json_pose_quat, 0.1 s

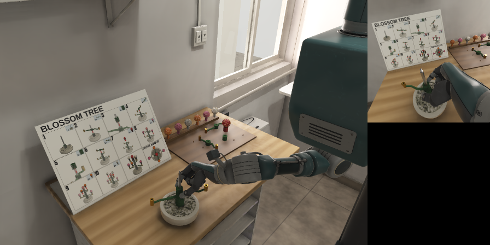R 355 176 102, 33 63 -71, 89 -46 1, 18, tips 15 23 124, 15 71 125, 7 43 70, -10 41 61, -22 41 55. Camera -97 619 703, 61 -61 -50, -70 -71 1
{"arm": {"position": [0.355, 0.176, 0.102], "rotation": [0.196, -0.790, -0.479, -0.329], "gripper": 0.018, "thumb": [0.015, 0.023, 0.124], "index": [0.015, 0.071, 0.125], "middle": [0.007, 0.043, 0.070], "ring": [-0.010, 0.041, 0.061], "little": [-0.022, 0.041, 0.055]}}

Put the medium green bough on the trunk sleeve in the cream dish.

{"arm": {"position": [0.355, 0.176, 0.107], "gripper": 0.021, "thumb": [0.015, 0.022, 0.124], "middle": [0.006, 0.043, 0.074], "ring": [-0.010, 0.041, 0.063], "little": [-0.021, 0.039, 0.058]}}
